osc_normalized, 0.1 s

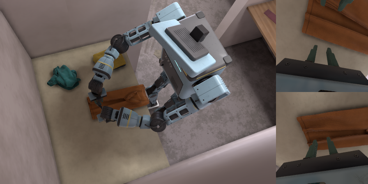R 550 -65 70, 1 16 -99, -100 1 -1, 32. L 548 59 65, 0 -14 -99, -100 1 0, 32. Base. Camera 677 468 1670, -24 -29 -93, -91 40 11

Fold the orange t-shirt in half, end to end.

[0.000, 0.000, 0.000, 0.000, 0.000, 0.000, 0.42, 0.000, 0.000, 0.000, 0.000, 0.000, 0.000, 0.42, 0.003, 0.000, -0.001]
